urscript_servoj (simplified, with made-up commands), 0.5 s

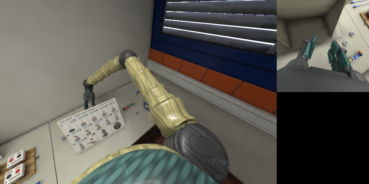R joints 101 20 43 71 -20 -70 58, 784 -66 154, -49 42 -76, 65 76 -1, 46. Torso joints 787. Base. Head -42 43. Camera 112 -55 841, 54 -49 -68, -67 -74 0
servoj([1.7548, 0.3556, 0.7481, 1.2465, -0.3510, -1.2269, 1.0062])
rq_move(150)
set_torso([0.787])
set_base([0.000, 0.000, 0.0000])
set_head([-0.7325, 0.7500])

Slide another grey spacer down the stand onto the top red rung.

servoj([1.6440, 0.1718, 0.7951, 1.0599, -0.3217, -1.2084, 1.0535])
set_torso([0.788])
